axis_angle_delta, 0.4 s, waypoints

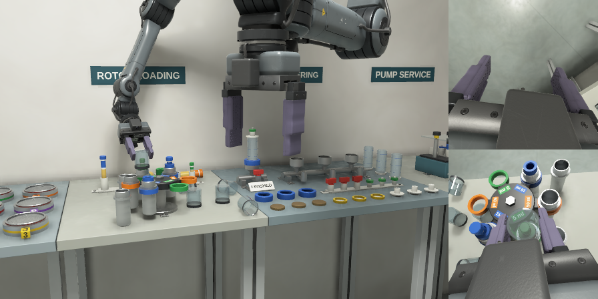R 237 -383 159, 27 77 -58, 95 -32 0, 45. L 505 294 301, 0 0 -100, 0 -100 0, 94. Base. Camera 957 655 394, -71 -68 -18, -69 72 0

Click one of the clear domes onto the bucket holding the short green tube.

right position: 0.0 0.0 -2.1; rotation: -0.93 0.38 0.04 0.3; gripper: 3.4
left position: 0.0 0.0 0.0
